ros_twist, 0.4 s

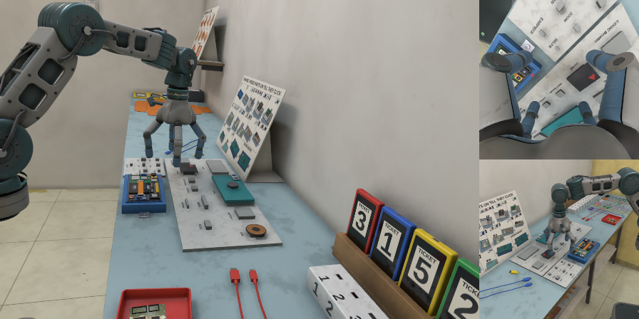R 606 2 81, -1 0 -100, 93 -36 -1, 118, tips 0 -68 158, 69 0 158, 0 69 158, -69 0 158. Camera 178 -834 389, 60 74 -31, 80 -60 11

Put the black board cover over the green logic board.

twist: {linear: {x: 0.108, y: 0.029, z: -0.041}, angular: {x: 0.00, y: 0.00, z: 0.00}}
gripper: {position: 0.085}
thumb: {thumb_x: 0.000, thumb_y: 0.034, thumb_z: 0.000}
index: {index_x: -0.032, index_y: 0.000, index_z: 0.000}
middle: {middle_x: 0.000, middle_y: -0.035, middle_z: 0.000}
ring: {ring_x: 0.036, ring_y: 0.000, ring_z: 0.000}
